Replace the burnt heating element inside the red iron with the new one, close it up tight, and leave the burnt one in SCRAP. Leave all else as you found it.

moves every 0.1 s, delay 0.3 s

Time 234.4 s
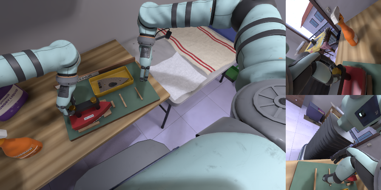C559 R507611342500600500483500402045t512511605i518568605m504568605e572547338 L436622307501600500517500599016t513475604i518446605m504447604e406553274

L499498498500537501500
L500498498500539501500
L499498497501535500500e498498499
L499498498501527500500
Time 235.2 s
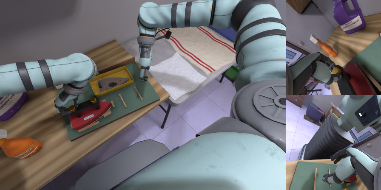C559 R506611343500600500483500402045t512511605i518568605m504568605e572547339 L436622307500600499584500555015t515474604i517445605m504448604e406553274

L499498498501513500500i499511497
L499498498500516500500t497486495i499510497
L499498499500517500500t496486496
L499499499501511500500t496487496
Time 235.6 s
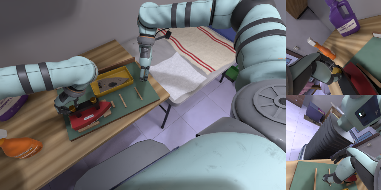C559 R506611343500600500483500402045t512511605i518568605m504568605e571547339 L436622307500600500589500546015t516474604i518445605m504448605e405554274

Lt495488496i500509497m500500499
L499498499500501500500m500499500
Lt494489496
Lt495486495i501510497m500501500
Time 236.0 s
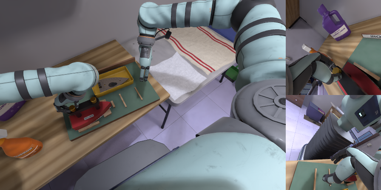C559 R506611343500600500483500402045t512511605i518568605m504568605e572547339 L436622308500600500596500528015t516474604i517445605m504448605e404556272

L499498498500501500500t495484494i501512496m500503499
L499498498500507500500t495482493i500513496
L499498498501513500500
L499498497501517500500i499511496
L499498497500517500500t495483494
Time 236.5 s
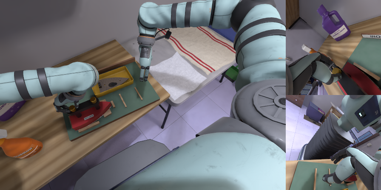C559 R506611343500600500483500402045t512511605i518568605m504568605e572547339 L436622308500600500596500528016t515474604i518445605m503447605e404556272

L499498497500511500500
hold
L500498497t493484494i500509498
hold
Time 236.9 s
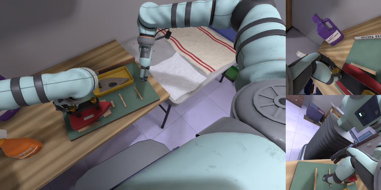C559 R506611342500600500483500402045t512511605i518568605m504568605e571547339 L436622308500600500600500506015t516474604i517447605m503447605e401560269

Lt495488496i500507498
L499498497500501500500t498496499i500503499m500501500
Lt500501500i500500499m500499500
Lt499501500i500499500
Lt499501500i500498500m500498500
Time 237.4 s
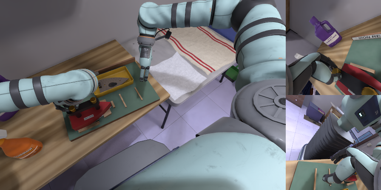C559 R506611342500600500483500402045t512511605i518568605m504568605e572547338 L436622308500600500600500503015t516474604i518447605m503447605e400560269

Lt499502500i499497500m500497500
L500499498t498506500i499493500m500494500
Lt496513499i500488500m500489500
Lt497517500i500484501m500485501
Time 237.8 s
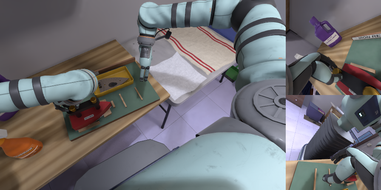C559 R506611343500600500483500402045t512511605i518568605m504568605e572547339 L436621308500600500600500502019t517477605i518445605m503445605e400560269

Lm500487500
Lt499508500i500493500
Lt499503500
hold
